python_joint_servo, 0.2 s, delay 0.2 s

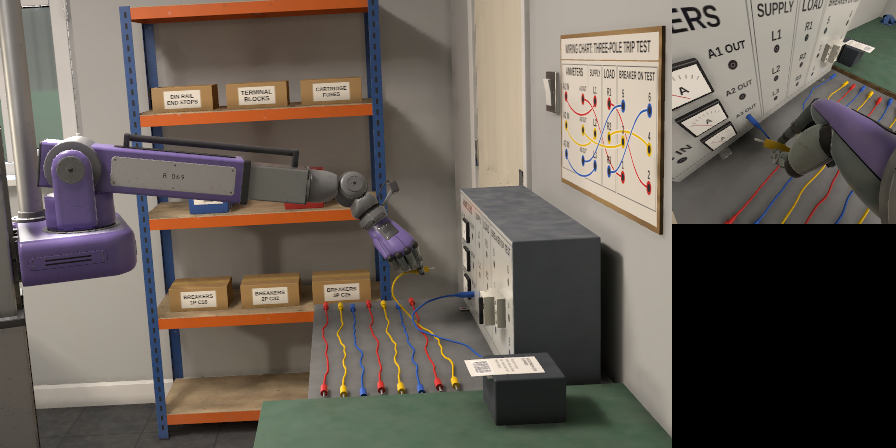R joints 10 81 108 -29 -51 100, 744 -173 921, 49 17 -86, 9 -98 -15, 0, tips 16 36 122, 17 58 122, 7 33 70, -8 28 64, -17 31 57. Torso joints 697. Base. Camera -71 -1974 1391, 32 93 -18, 94 -34 -5
arm.servo_j([0.171, 1.409, 0.108, -0.499, -0.887, 1.739])
arm.gripper.move(0.000)
arm.move_thumb(0.016, 0.036, 0.122)
arm.move_index(0.017, 0.058, 0.122)
arm.move_middle(0.007, 0.033, 0.070)
arm.move_ring(-0.008, 0.028, 0.064)
arm.move_little(-0.017, 0.031, 0.057)
torso.move(0.697)
base.move(0.000, 0.000, 0.000)

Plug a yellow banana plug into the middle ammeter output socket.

arm.servo_j([0.142, 1.445, 0.173, -0.611, -1.146, 2.082])
arm.gripper.move(0.001)
arm.move_thumb(0.017, 0.051, 0.116)
arm.move_index(0.018, 0.045, 0.118)
arm.move_middle(0.007, 0.033, 0.071)
arm.move_ring(-0.008, 0.029, 0.064)
arm.move_little(-0.016, 0.031, 0.057)
